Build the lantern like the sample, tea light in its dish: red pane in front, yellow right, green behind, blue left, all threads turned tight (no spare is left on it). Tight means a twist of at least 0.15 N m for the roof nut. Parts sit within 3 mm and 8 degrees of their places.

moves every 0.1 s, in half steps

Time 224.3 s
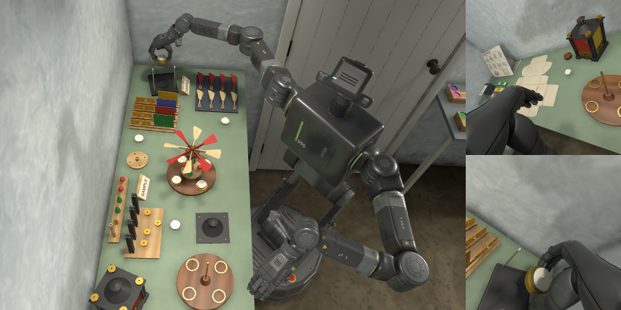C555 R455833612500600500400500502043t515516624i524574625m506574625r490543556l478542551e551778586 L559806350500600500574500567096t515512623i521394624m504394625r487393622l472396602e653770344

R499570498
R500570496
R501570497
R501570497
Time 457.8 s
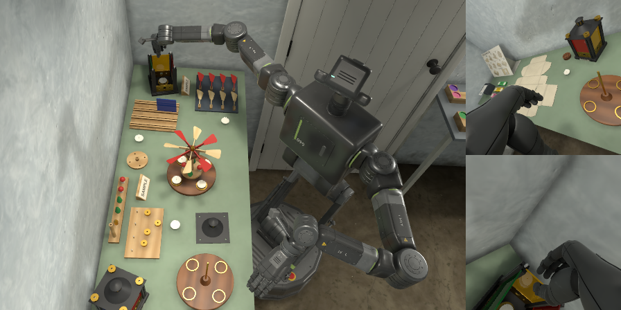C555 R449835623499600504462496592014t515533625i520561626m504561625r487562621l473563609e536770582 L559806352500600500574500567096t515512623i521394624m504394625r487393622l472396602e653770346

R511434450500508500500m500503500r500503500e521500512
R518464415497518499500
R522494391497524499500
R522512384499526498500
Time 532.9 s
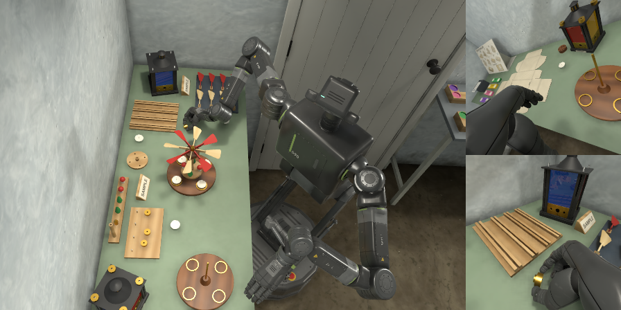C555 R488874547452585478458500591014t515526624i515566626m506543574r490540566l478539560e559792589 L559824352500600500574500567096t515512623i521394624m504394625r487393622l472396602e646808347

Rt499504500i500494500
Rt499504500i500494500
Rt500501500i500498499
Rt501505499i501494498m500500499l501500499
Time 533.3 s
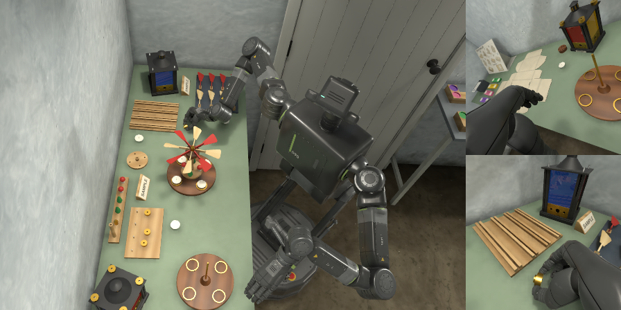C555 R488874547452585478458500591011t515527625i515563626m506543574r490540566l478539560e559792589 L559824352500600500574500567096t515512623i521394624m504394625r487393622l472396602e646808347

Rt502511497i502490496m500500497r500500497l501500497
Rt501513496i502488496
Rm500500497r500500497
Rt501513496i502488496m500500497r500500497l501501497
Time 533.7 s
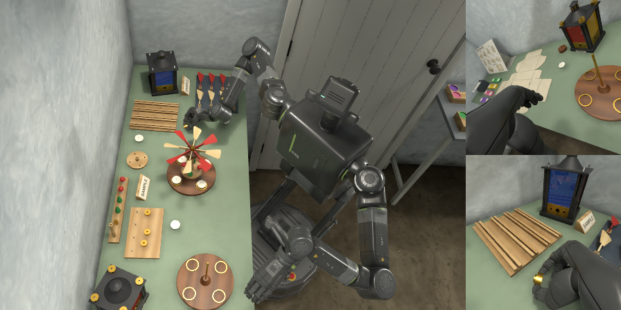C555 R488874547452585478458500591009t515529624i516562625m506544571r490540563l479539557e559792589 L559824352500600500574500567096t515512623i521394624m504394625r487393622l472396602e646808347

Rt501513497m500500497
Rm500500497r500500497
Rm500500497r500501497l500500498
hold
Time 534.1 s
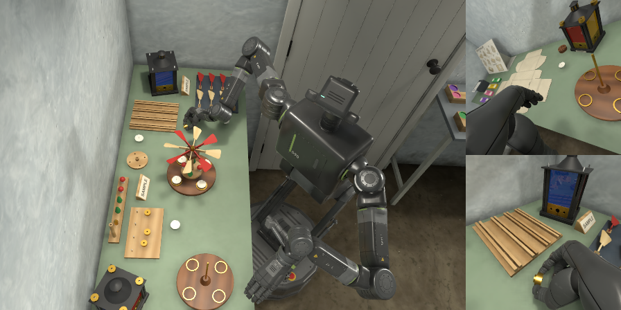C555 R488874547452585478458500591009t515529624i516562625m507544567r490541559l479540554e559792589 L559824352500600500574500567096t515512623i521394624m504394625r487393622l472396602e646808347

Rm500500497r500501497l500500498
hold
Rm500500497r500501498l500501498
hold
R501494497 L501494497
R499480498t502513496m500501499r500502499l500501500e494482501 L501480497e493498508
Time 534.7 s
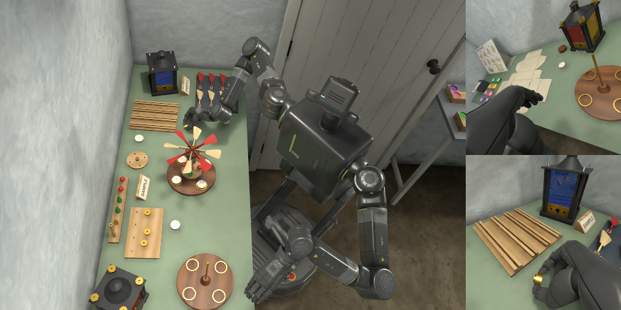C555 R488874547452585478458500591009t515529624i516562625m507544564r490542556l478541551e559792589 L559824352500600500574500567096t515512623i521394624m504394625r487393622l472396602e646808347

R499462498e490460503 L499462498e489490514
R499448498e487444502 L499448498e488478517
R502444499e490440503 L501446497e489472514
R502444499e490440503 L501446497e488472513
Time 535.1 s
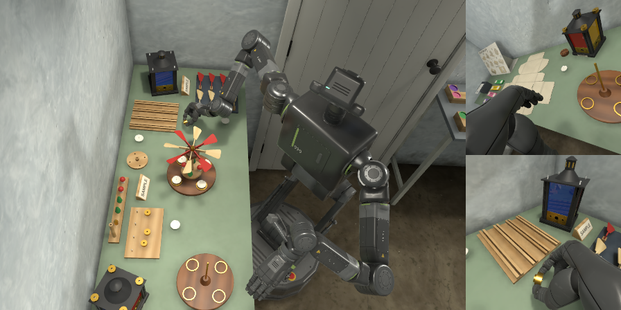C555 R488864547452585478458500591010t516529624i516562625m507545563r490543556l478542551e557782590 L559814352500600500574500567096t515512623i521394624m504394625r487393622l472396602e644804350

R501450497e485444501 L498456496e488476513
R498460496e479446497 L498464496e493478513
R499474498e470454495 L498480496e496488513
Re475470495 Le496500511
